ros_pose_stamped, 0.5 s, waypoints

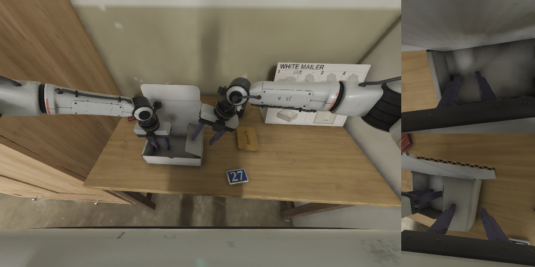R 463 -10 99, 2 37 -93, -6 -93 -37, 68. L 480 180 16, 7 -3 -100, -5 -100 2, 40. Base. Head 0 53. Camera 141 -1 561, 61 0 -79, 0 -100 0
right_pose: {position: {x: 0.4634, y: -0.0096, z: 0.0991}, orientation: {x: -0.982, y: 0.033, z: -0.006, w: 0.188}}
right_gripper: {position: 0.0680}
left_pose: {position: {x: 0.4802, y: 0.1796, z: 0.0157}, orientation: {x: 0.999, y: -0.026, z: 0.035, w: 0.012}}
left_gripper: {position: 0.0402}
base: {forward: 0.0000, left: 0.0000, turn_left: 0.000}
head: {pan: 0.002, tilt: 0.920}

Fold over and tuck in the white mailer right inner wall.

right_pose: {position: {x: 0.4668, y: 0.0095, z: 0.0677}, orientation: {x: -0.994, y: 0.034, z: -0.002, w: 0.105}}
right_gripper: {position: 0.0530}
left_pose: {position: {x: 0.4782, y: 0.1808, z: -0.0029}, orientation: {x: 0.999, y: -0.028, z: 0.035, w: 0.025}}
left_gripper: {position: 0.0399}
base: {forward: 0.0000, left: 0.0001, turn_left: 0.000}
